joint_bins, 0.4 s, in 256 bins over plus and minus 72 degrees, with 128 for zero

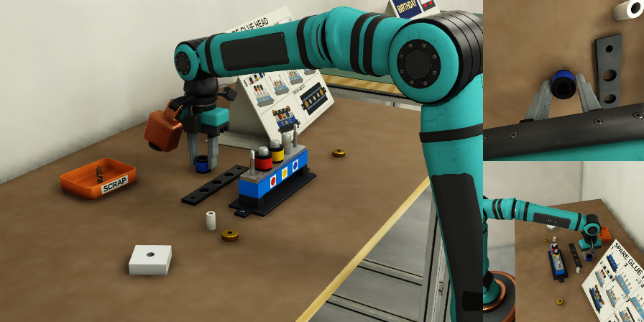R joints 28 13 91 0 75 -105, 701 -345 24, 0 0 -100, -97 24 0, 37. Camera 205 878 573, 29 -87 -39, -95 -31 -1

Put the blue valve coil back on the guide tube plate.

128 128 127 128 130 128 1
